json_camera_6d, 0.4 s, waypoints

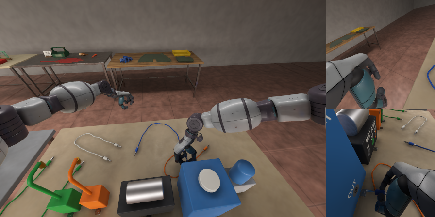R 139 309 662, 36 90 24, -91 30 27, 2, tips 24 41 133, 27 71 136, 9 55 81. L -267 -16 923, 22 81 55, -44 59 -68, 13, tips 24 -34 133, 26 -82 135, 9 -54 92. Base. Camera 1547, 0 -76 -65
{"right": {"position": [0.139, 0.309, 0.662], "rotation": [-0.178, 0.315, -0.932, -0.915, 0.296, 0.274], "gripper": 0.002, "thumb": [0.024, 0.041, 0.133], "index": [0.027, 0.071, 0.136], "middle": [0.009, 0.055, 0.081]}, "left": {"position": [-0.267, -0.016, 0.923], "rotation": [0.872, 0.087, -0.481, -0.435, 0.587, -0.683], "gripper": 0.013, "thumb": [0.024, -0.034, 0.133], "index": [0.026, -0.082, 0.135], "middle": [0.009, -0.054, 0.092]}, "base": [0.000, 0.000, 0.000]}

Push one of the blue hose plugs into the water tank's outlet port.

{"right": {"position": [0.146, 0.326, 0.641], "rotation": [-0.186, 0.322, -0.928, -0.915, 0.288, 0.283], "gripper": 0.000, "thumb": [0.025, 0.045, 0.132], "index": [0.028, 0.067, 0.135], "middle": [0.009, 0.055, 0.080]}, "left": {"position": [-0.267, -0.016, 0.922], "rotation": [0.872, 0.087, -0.481, -0.435, 0.587, -0.683], "gripper": 0.013, "thumb": [0.024, -0.034, 0.133], "index": [0.026, -0.082, 0.135], "middle": [0.009, -0.054, 0.093]}, "base": [0.000, 0.000, 0.000]}
